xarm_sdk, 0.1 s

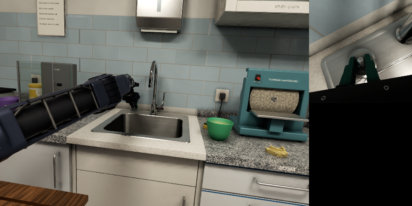R 247 1062 216, 16 58 -80, 96 -27 0, 19. Camera 564 -221 499, -14 97 -19, 99 15 6
arm.set_servo_cartesian([247.3, 1061.7, 215.7, 179.7, -37.3, 74.7])
arm.set_gripper_position(146)

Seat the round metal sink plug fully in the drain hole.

arm.set_servo_cartesian([273.7, 1005.5, 233.4, 179.9, -36.8, 70.6])
arm.set_gripper_position(0)
